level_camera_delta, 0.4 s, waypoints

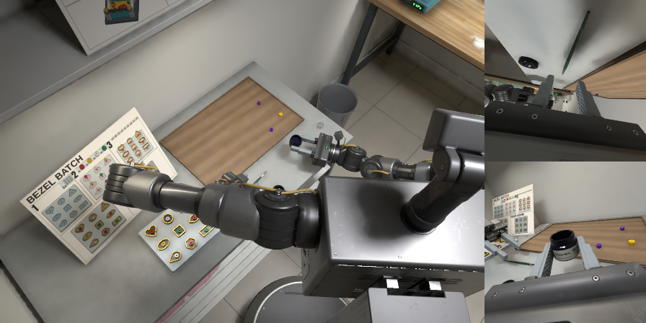R 240 1179 795, -96 0 30, 30 0 96, 42. L 79 1215 653, 50 64 58, -76 0 65, 40. Base. Camera 1267, 4 86 52, 100 -4 0

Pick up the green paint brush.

R501500500500500500491 L502509501500501500482 B500500500
